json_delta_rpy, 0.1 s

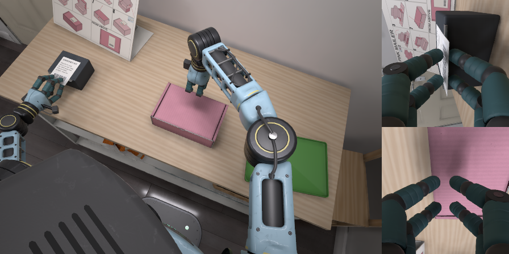R 562 45 169, 3 1 -100, -100 2 -3, 10, tips 19 -13 131, 19 13 131, -19 13 131, -19 -13 131. L 428 559 77, 98 2 -18, -18 -1 -98, 4, tips 19 10 131, 19 -10 131, -19 -10 131, -19 12 131. Base. Camera 137 -57 862, 37 9 -92, 37 -93 6

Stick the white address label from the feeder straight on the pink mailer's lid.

{"left": {"grip": 0.00, "thumb": {"thumb_x": 0.0, "thumb_y": -2.1, "thumb_z": 0.1}, "index": {"index_x": 0.0, "index_y": 1.6, "index_z": 0.0}, "middle": {"middle_x": 0.0, "middle_y": 1.6, "middle_z": 0.0}, "ring": {"ring_x": 0.0, "ring_y": -1.7, "ring_z": 0.0}}}
